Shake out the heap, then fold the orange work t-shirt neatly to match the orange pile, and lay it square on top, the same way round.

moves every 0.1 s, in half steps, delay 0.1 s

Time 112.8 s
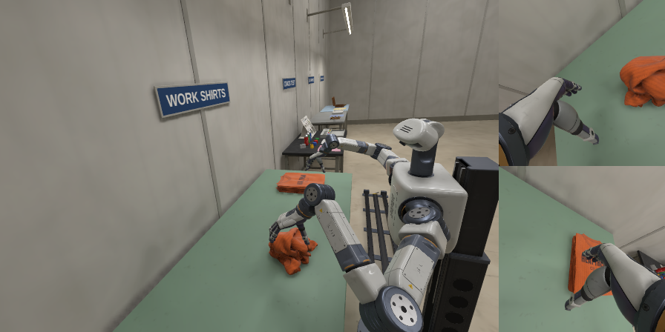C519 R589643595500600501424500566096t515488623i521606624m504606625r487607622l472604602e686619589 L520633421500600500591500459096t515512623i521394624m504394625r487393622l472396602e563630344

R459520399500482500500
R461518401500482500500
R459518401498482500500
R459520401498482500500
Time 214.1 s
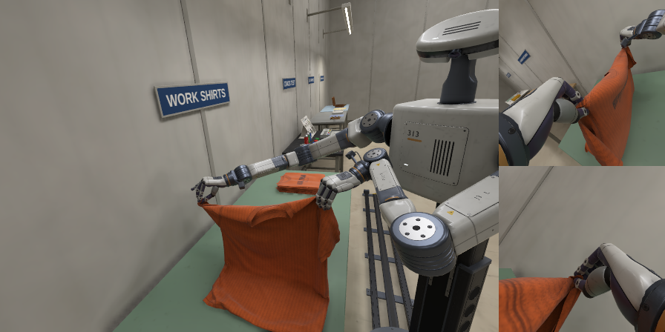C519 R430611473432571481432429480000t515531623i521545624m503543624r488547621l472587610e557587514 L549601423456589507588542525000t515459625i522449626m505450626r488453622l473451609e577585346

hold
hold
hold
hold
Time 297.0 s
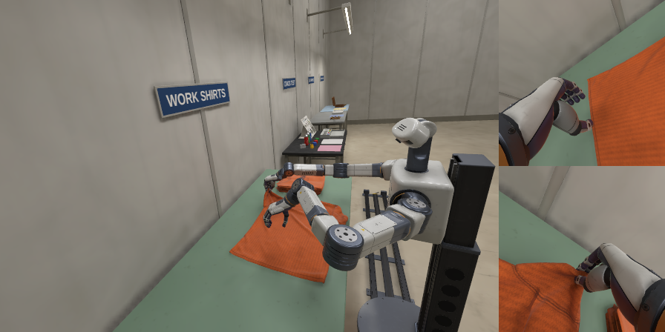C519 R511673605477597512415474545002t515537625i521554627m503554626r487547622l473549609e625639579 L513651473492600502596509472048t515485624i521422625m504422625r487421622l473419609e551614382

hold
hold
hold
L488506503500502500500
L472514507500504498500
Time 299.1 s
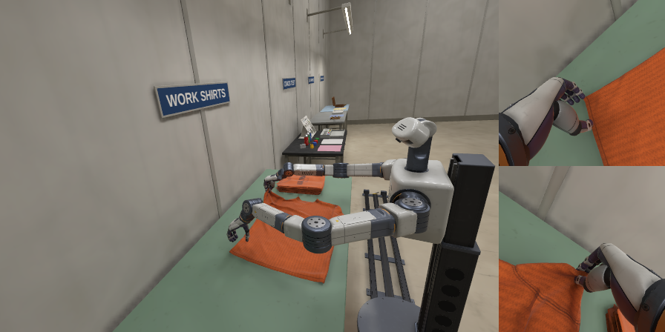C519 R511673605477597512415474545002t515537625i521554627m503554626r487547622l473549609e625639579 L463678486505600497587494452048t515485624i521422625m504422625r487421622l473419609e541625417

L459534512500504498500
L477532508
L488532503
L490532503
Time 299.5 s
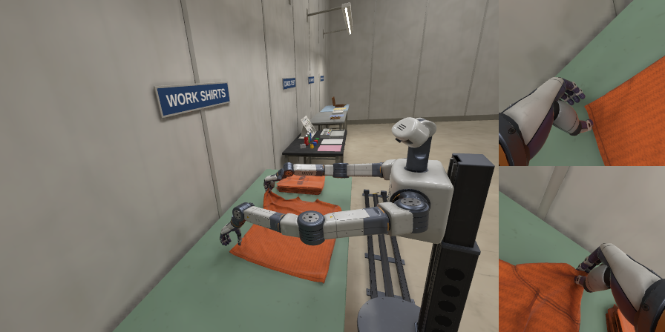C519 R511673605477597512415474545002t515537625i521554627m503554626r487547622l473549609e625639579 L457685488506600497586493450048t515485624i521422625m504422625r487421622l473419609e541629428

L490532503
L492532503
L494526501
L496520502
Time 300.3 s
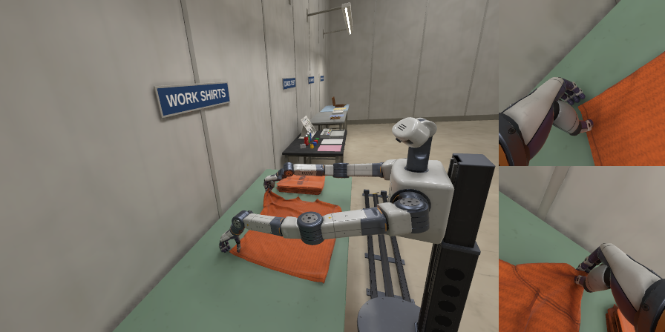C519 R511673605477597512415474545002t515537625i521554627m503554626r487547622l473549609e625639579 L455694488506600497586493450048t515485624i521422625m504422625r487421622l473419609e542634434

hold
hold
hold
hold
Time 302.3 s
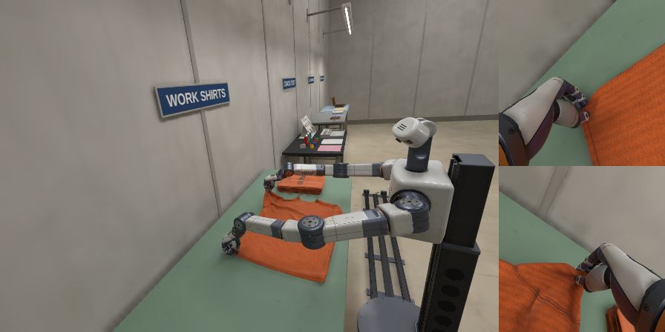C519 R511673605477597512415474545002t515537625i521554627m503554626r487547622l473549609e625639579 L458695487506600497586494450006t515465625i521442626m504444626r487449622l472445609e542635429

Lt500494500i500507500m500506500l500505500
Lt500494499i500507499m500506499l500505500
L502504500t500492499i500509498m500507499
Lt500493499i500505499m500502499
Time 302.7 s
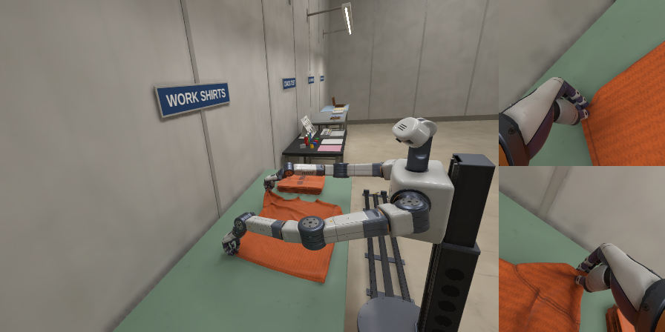C519 R511673605477597512415474545002t515537625i521554627m503554626r487547622l473549609e625639579 L458695487506600497587494450001t515463626i522447627m503448627r487453622l472450609e542635428

Lt502483494i499511496m501505497
Lt503470487i498518493m501509495
Lt504462481i497521490m501512493
Lm501512494
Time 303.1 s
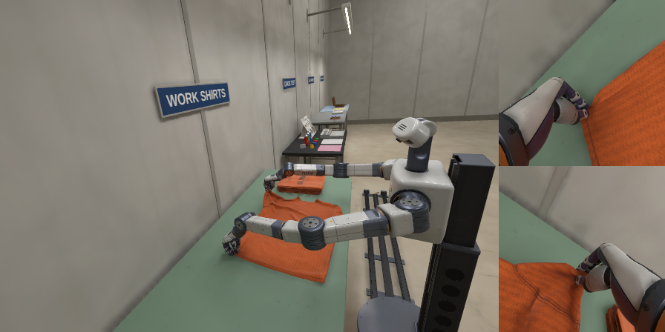C519 R511673605477597512415474545002t515537625i521554627m503554626r487547622l473549609e625639579 L458695487506600497586493450000t513462625i519448626m503447626r487453622l472451609e542635428

hold
hold
hold
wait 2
R500500498 L500498500500500502500e497490492
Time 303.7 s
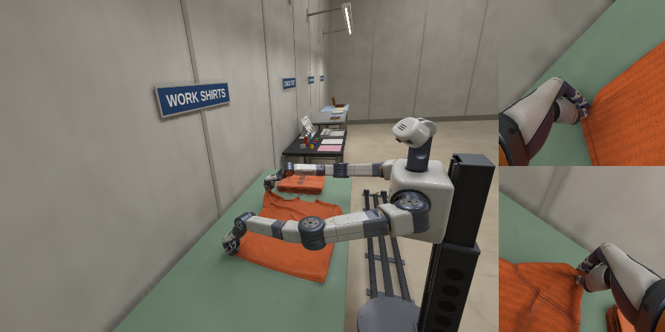C519 R511673605477597512415474545002t515537625i521554627m503554626r487547622l473549609e625639579 L458695487506600497587493450000t515462625i522448626m505447627r487453622l472451609e542635428

L502492498502500504500
R500498496500500502500 L506484495503498506500
R501496494502500502500 L508476495505498510500
R501496492502500502500 L508472495507498509500
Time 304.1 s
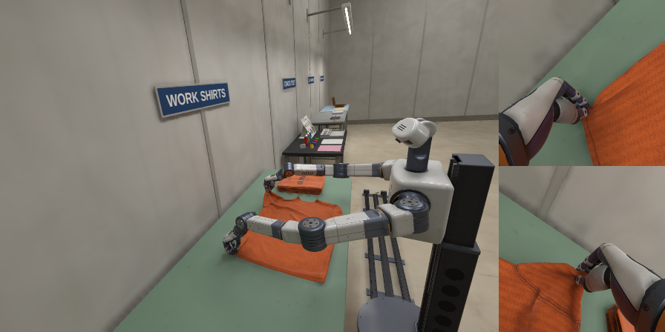C519 R511673604476596513415473545002t515537625i521554627m503554626r487547622l473549609e626640579 L459692486501600499587499451000t515460625i522448626m505448626r487453622l472451609e541632421

R503498494 L510472495507498509500
R511494493500500502500 L513474493507498511500
R519490490502500504500 L517474490507498515500
R525484488 L521474488509498515500
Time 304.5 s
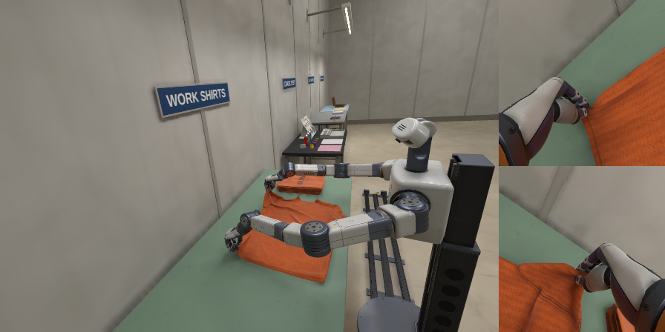C519 R513671602475596514415472545002t515537625i521554627m503554626r487547622l473549609e629641582 L461687485493600503588508452000t515460625i522448626m505448626r487453622l472451609e542630411

R527482485502500504500 L521474490509498515500
R529484485500500504500 L521480488509498515500
R529488485500500504500 L521484488507500515500
R533490485502500504500 L523490486507500513500
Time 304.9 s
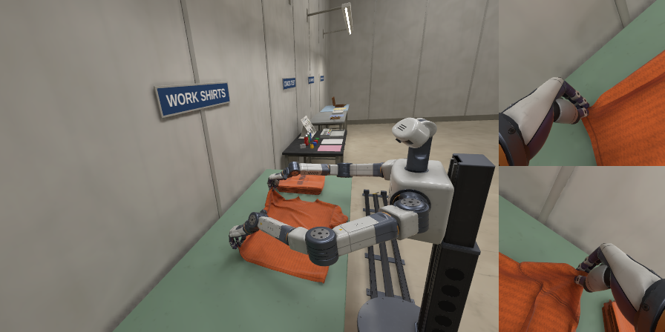C519 R519668599472595515416469545002t515537625i521554627m503554626r487547622l473549609e635642586 L465683483482598509586521454000t514460625i522448626m505447626r487453622l472451609e543629400

R537490483503498506500 L523492488507500511500
R538492480503498506500 L523494488507500509500e511498465
R538492480503500506500 L523494488505500510500
R536492481503500506500 L523496486505500510500
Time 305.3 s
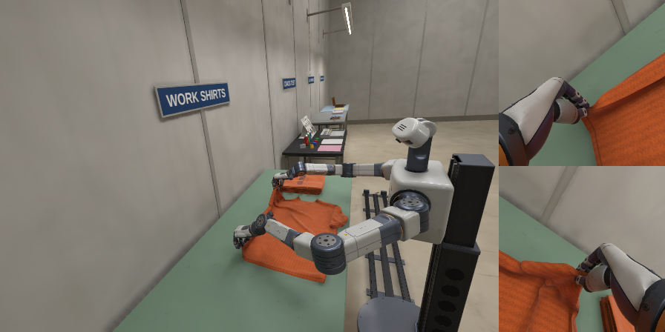C519 R526666596468593517418464544002t515537625i521554627m503554626r487547622l473549609e643645590 L469681481474596514585529455000t514460625i522448626m505447626r487453622l472451609e546630393

R536494481505500506500 L523498486505500512500
R536496481505500506500e536504517 L523498488507500509500
R538500480503500506500 L523498488507500509500
R539506482503500506500 L521504488505500510500
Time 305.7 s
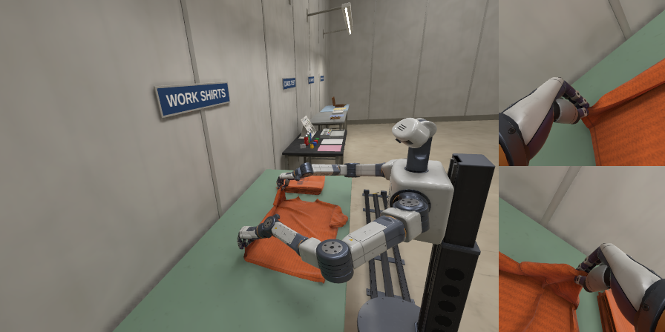C519 R535665591464591519420459543002t515537625i521554627m503554626r487547622l473549609e650647593 L474680478466592518582538457000t514460625i522448626m505447626r487453622l472451609e549632386

R536512481503500508500 L519508490505500510500
R534516481503500508500 L517512490505500508500
R536516481505500506500 L515510493505500508500
R536516481505500506500 L515510491505500510500
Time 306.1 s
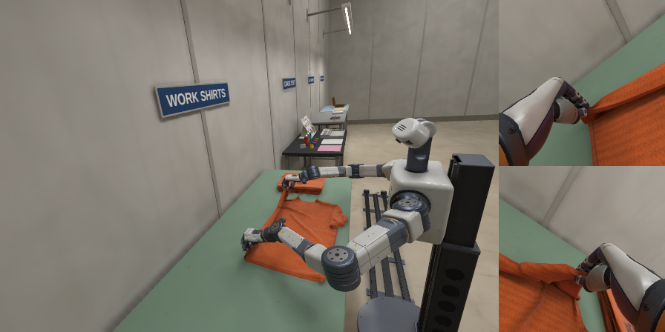C519 R541668588460589522422454542002t515537625i521554627m503554626r487547622l473549609e658650595 L477682476461590521580544458000t514460625i522448626m505447626r487453622l472451609e551635382

R536516481503500506500 L517510490505500510500
R536516481503500508500 L517512490503500508500
R534516481503500508500 L517510492505500508500
R535518483505500506500 L517512492505500508500
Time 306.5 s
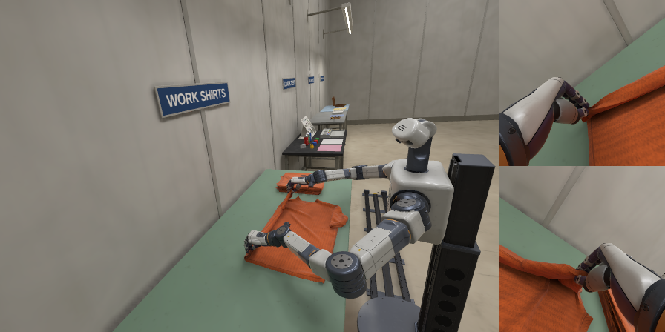C519 R548671584455586524424449541002t515537625i521555627m503555626r487547622l473549609e665654595 L480684475456587523577550460000t514460625i522448626m505447627r487453622l472451609e554637379

R531518483505498506500e532508503 L515510493505500508500
R527524485503498506500e528508501 L511510493503500508500
R523530488503500506500 L510512495503500506500
R519534490503500506500 L508514495503500506500
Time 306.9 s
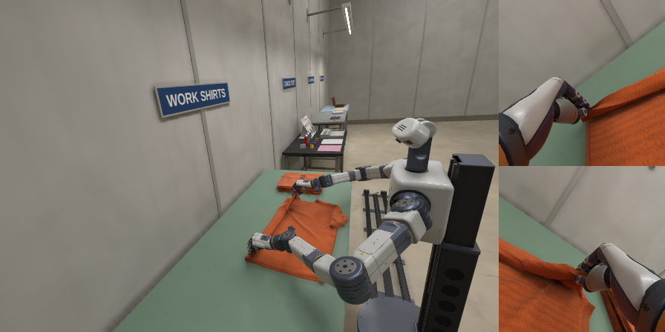C519 R554675581451584526426445539002t515537625i521555627m503555627r487547622l473549609e671657596 L483686473452584525574555461000t514460625i522448626m505447627r487453622l472451609e556640376

R519532490503500506500 L508514495503500506500
R519532490503500506500 L508514495503500506500
R519532488502500504500 L508512495505500506500
R519532488502500504500 L508512495505500506500
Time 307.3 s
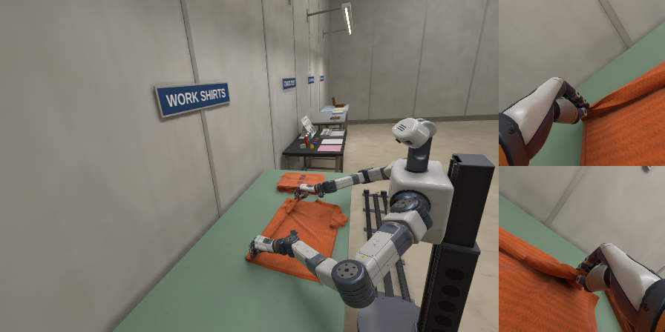C519 R557682579448581527428442538002t515538625i521555627m503555627r487547622l473549609e675661594 L484688473448581527572558462000t514460625i522448626m505447627r487453622l472451609e557642375

R519532488505500506500i498477490 L508514497503500506500e504502496
R515526491 L506510497t505466483e502500498
R512520495502500504500 L506508497502500502500
R506510497 L504506498502500502500
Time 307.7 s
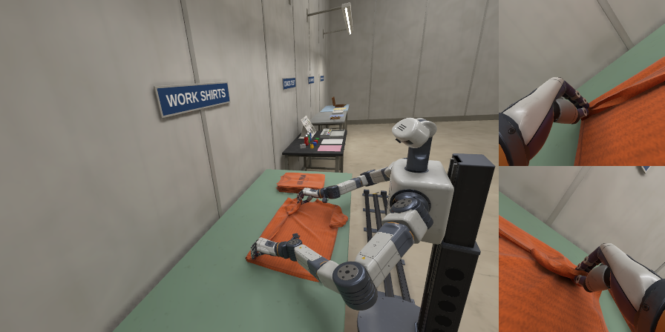C519 R561687578446579529430439537002t516537625i523554627m503555627r487547622l473549609e679664593 L486690472446579529570561463000t514459625i522448626m505447627r487453622l472451609e558643375

hold
hold
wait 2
Rt503531486i497481492m501490495r500502500l499502500 Lt504470485i497518492m500510494r500498500l500499500
Rt501514494i498494497m501500497r499511501l498510501 Lt502488494i499504497m499499497r500490501l499492501
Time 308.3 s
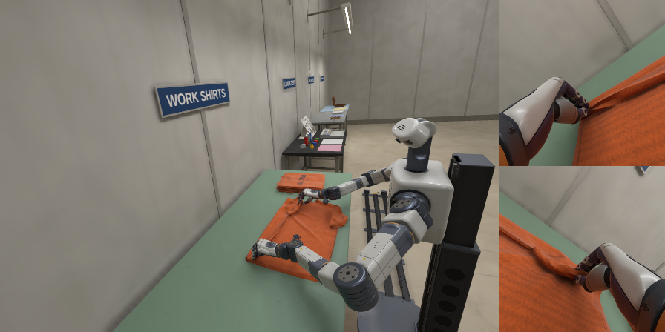C519 R561687577446579529430438537002t515538625i521555627m503555627r487547622l473549609e679664592 L486691472446579529570562463000t514459625i522448626m504447627r487453622l472450609e558643375

Rt500494499i500509498m501511499r499519500l498517501 Lt501509499i499488500m500487499r500481500l499483501
Rt501486500i503513499m501513499r500516500l500518500 Lt501517500i499484500m500490498r500480500l500481500
Rt500483501i501515499m500513500r501508499l501511499 Lt501520501i498483500m501485500l501487499
Rt500489501i501509500m500506500r501507500l501507499 Lt500512500i499490499m500492500l501493499
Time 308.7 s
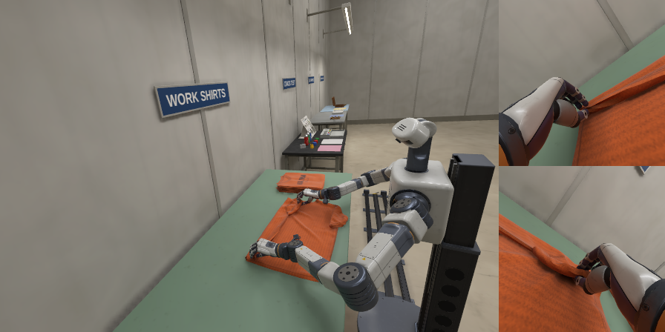C519 R561687577446579529430438537021t515530624i521565625m504566625r487565622l471566610e679664592 L486691472446579529570562463018t515470624i522436626m504437625r487434622l471433610e558643375

Rt500497500i500503500l501504500 Lt500503500i499497500l501497500
Ri500499500r500504500
Lm500501500
hold
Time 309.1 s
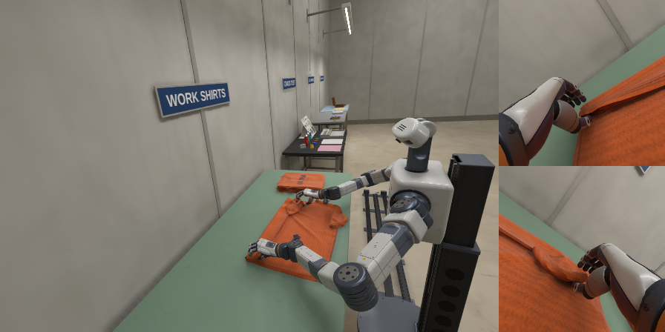C519 R561687577446579529430438537031t515524624i521569625m504570625r488570622l472572610e679664592 L486691472446579529570562463030t515476624i521431626m504431625r487430622l473428610e558643375

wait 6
R502500500 L502500500
R506500497 L506498497
R512498495 L512496495
R517496490 L515496491
R519496488 L519496488
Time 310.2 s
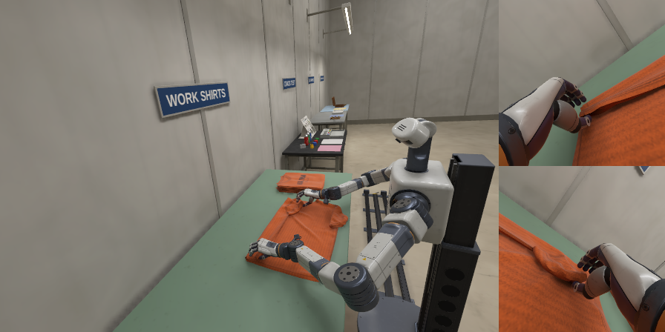C519 R562687577446579529430438537031t515524624i521569625m504570625r488570622l472572610e681664593 L487690471446579529570562463030t515476624i521431626m504431625r487430622l473428610e559643373

R521496488 L521496488
R521496490 L521496490
R521498490e513492505 L519496490
R519496490498500498500 L519494490498500498500
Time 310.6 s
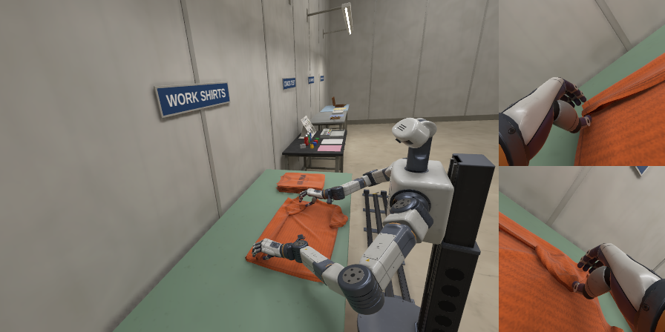C519 R567686574446579529430438537031t515524624i521569625m504570625r488570622l472572610e684663593 L492689469446579529570562463030t515476624i521431626m504431625r487430622l473428610e561641370

R517494490498500496500 L519492488498500496500
R513488493495500492500 L519486488495500492500
R510480495493500485500 L517478490493500487500
R506472495490500481500 L515472493490500481500
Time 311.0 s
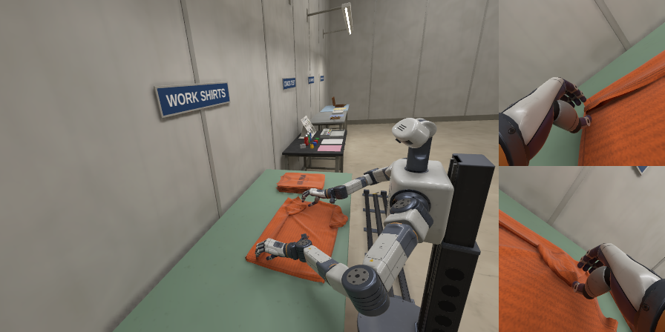C519 R570684572450583526427444539031t515524624i521569625m504570625r488570622l472572610e684661594 L496687466450582526573557462030t515476624i521431626m504431625r487430622l473428610e562638367

R506472497490500479500 L513470493488500479500
R506472495488500479500 L515470493488500477500
R506474497488500479500 L515472493488500479500
R506474495488500479500 L515472493490500479500
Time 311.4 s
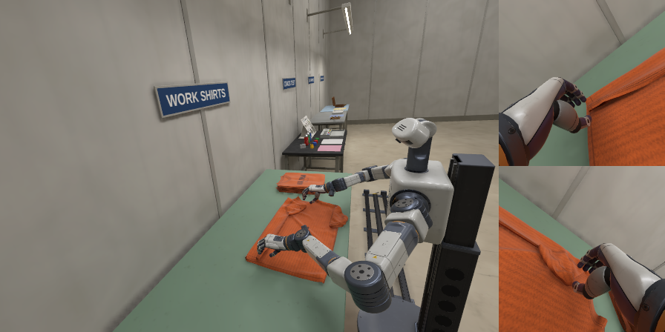C519 R572680572461590520421456542031t515524624i521569625m504570625r488570622l472572610e680656597 L499682465461590520580544458030t515476624i521431626m504431625r487430622l473428610e562633366

R506472497490500479500 L515472493490502479500
R506476497490500481500 L513474493490502481500
R504482498493500485500 L509480493491500485500
R502488498495500490500 L506488495493500491500
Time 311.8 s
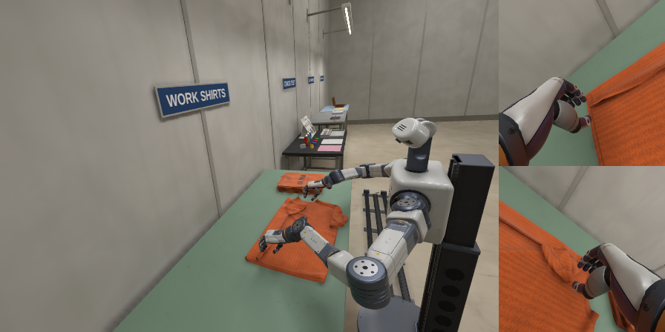C519 R574674571475596513415472545031t515524624i521569625m504570625r488570622l472572610e676652598 L503676463475596513585528455030t515476624i521431626m504431625r487430622l473428610e562629366

R500494500497500494500 L504494500497500494500
hold
hold
hold
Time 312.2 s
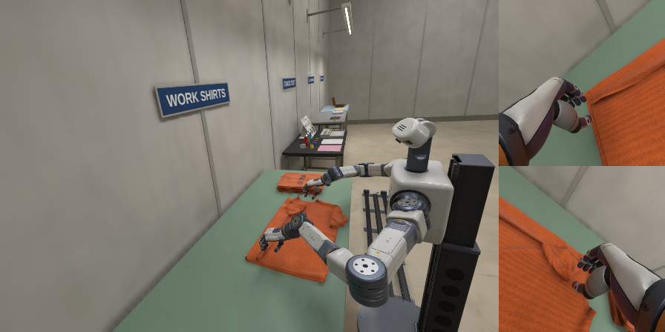C519 R574674571477597512415474545031t515524624i521569625m504570625r488570622l472572610e675651598 L503675463478597512585526455030t515476624i521431626m504431625r487430622l473428610e562629366

R500498498e500492502 L498498500e498490498
R500490498e502484502 L498490500e500484500
R500478500e502474502 L500478500e500474500
R502464500e502466500 L502466500e500466500
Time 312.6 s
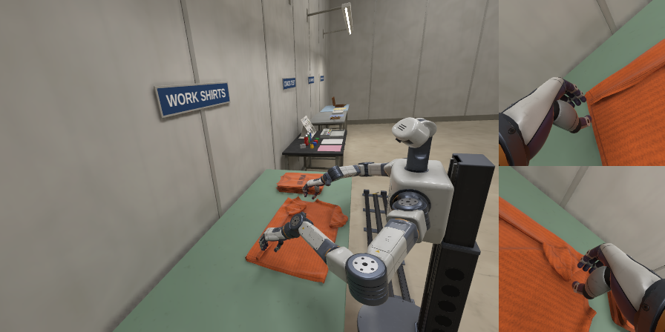C519 R574671570477597512415474545031t515524624i521569625m504570625r488570622l472572610e675648598 L503673463478597512585526455030t515476624i521431626m504431625r487430622l473428610e561626366

R502456500e500456500 L500454500e500456500
R500444500e500450500 L500446500e500450500
R500442500e498448502 L500442500e500448498
R500446500e498452502 L500448500e500454498
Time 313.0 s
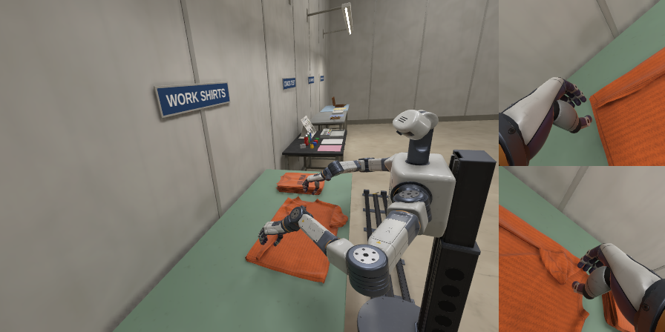C519 R574662570477597512415474545031t515524624i521569625m504570625r488570622l472572610e674638599 L503664463477597512585526455030t515476624i521431626m504431625r487430622l473428610e561616366

R500456500e500456500 L500456500e500458500
R500456500e500456500 L500456500e500456500
R498458500e500456500 L500458500e500456500
R500456500e500456500 L500456500e500456500
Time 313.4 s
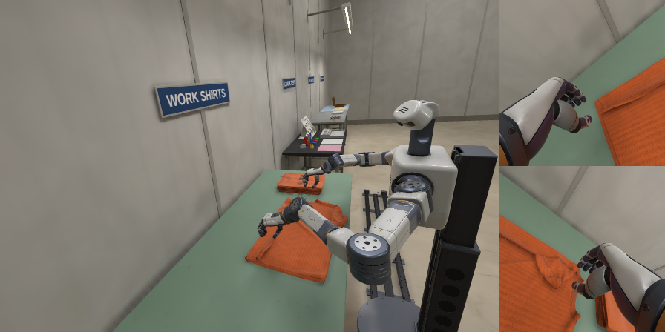C519 R574653570477597512415474545031t515524624i521569625m504570625r488570622l472572610e674629599 L503654463477597512585526455030t515476624i521431626m504431625r487430622l473428610e561608366

R500456500e502456500 L500456500e500456500
R500454500e502454500 L500454500e500454500
R500452500e500452500 L500452500e500452500
R500454500e500454500 L500454500e500452500
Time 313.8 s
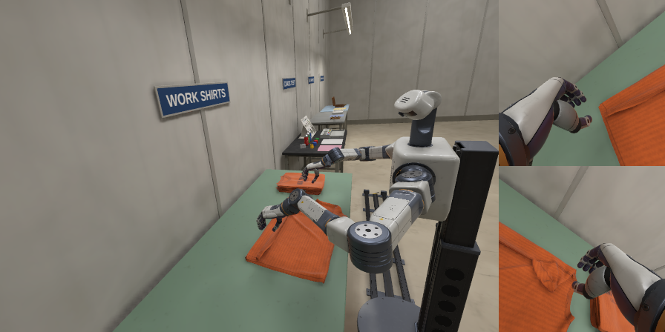C519 R574643571477597512415474545031t515524624i521569625m504570625r488570622l472572610e674620599 L503645463477597512585526455030t515476624i521431626m504431625r487430622l473428610e561598366

R500456500e500456500 L500456500e500454500
R500456500e500456500 L500456500e500456500
R500456500e500454500 L500456500e500456500
R500456500e502454500 L500456500e500454500
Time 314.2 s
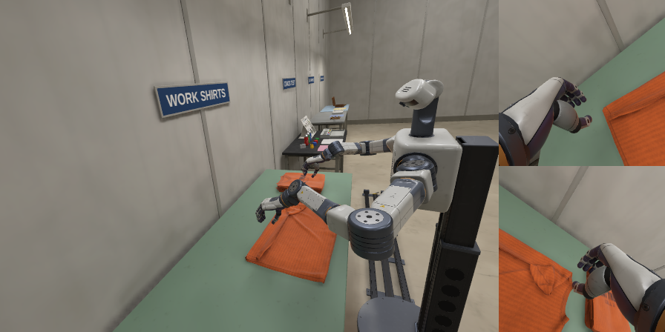C519 R574634570477597512415474545031t515524624i521569625m504570625r488570622l472572610e674611599 L503636463477597512585526455030t515476624i521431626m504431625r487430622l473428610e561589366

R500460500e502456500 L500458500e500454500
R500468500e504460500 L500468500e500458500
R500480500e502474500 L500482500e500472500
hold
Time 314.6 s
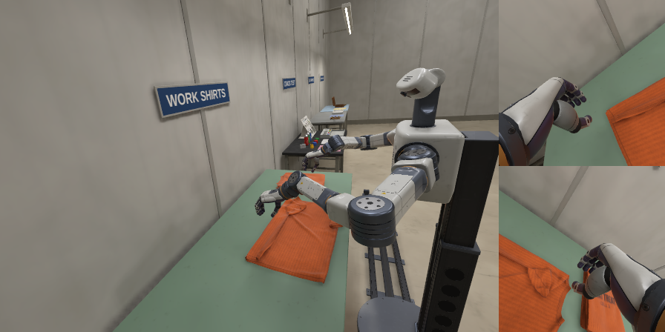C519 R574627570477597512415474545031t515524624i521569625m504570625r488570622l472572610e675603599 L503629463477597512585526455030t515476624i521431626m504431625r487430622l473428610e561581366

hold
L500498500
hold
hold
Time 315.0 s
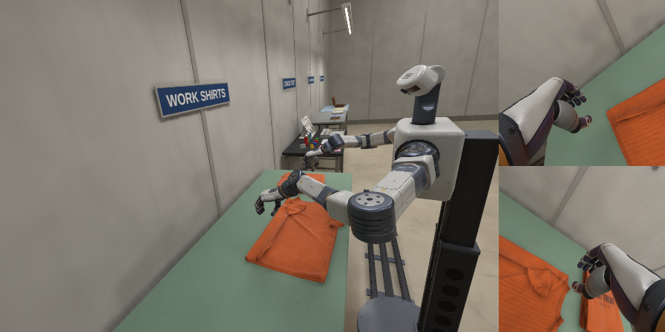C519 R574626571477597512415474545031t515524624i521569625m504570625r488570622l472572610e675603599 L503628463477597512585526455030t515476624i521431626m504431625r487430622l473428610e561581366

R508508495500498500500t500498500i500502500m500502500r500503500l500503500 L508506495t500501500i500498499m500498500r500498500l500498500
R515518491500496500500t500490500i500510500m500509500r500510500l500510500 L517518488
R525530486500494498500m500509500 L530532481500500498500i500498500
R531538483500494498500t500493500 L538538474498500498500t500501500
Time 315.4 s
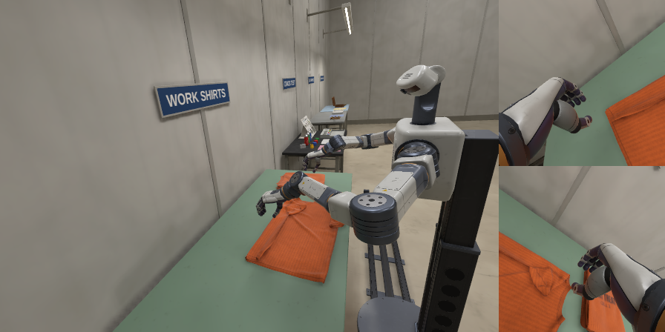C519 R576630569478597512413475543046t515517624i521577626m504577626r488578622l472580610e678604599 L506632461478597512585525455033t515477624i521429625m504429625r487428622l473427610e563581364

R534542479498492498500 L544542474498500496500
R536544479498492498500 L544544474
R536544479500492496500 L544544474500500496500
R534544479500492496500 L542544472
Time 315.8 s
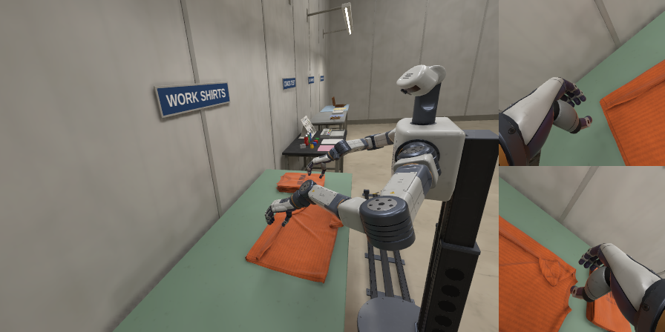C519 R584638565478597510411476539050t515514624i521579625m504579625r488580622l472581610e685605598 L515640455480597511586523454034t515477624i521428626m504429625r487428622l473427610e568581360

R534542479498490498500 L542544472498500496500
R534542479498490498500 L542544474
R536544481500492496500 L542542474498500498500
R534544481500492496500 L544544474498500496500
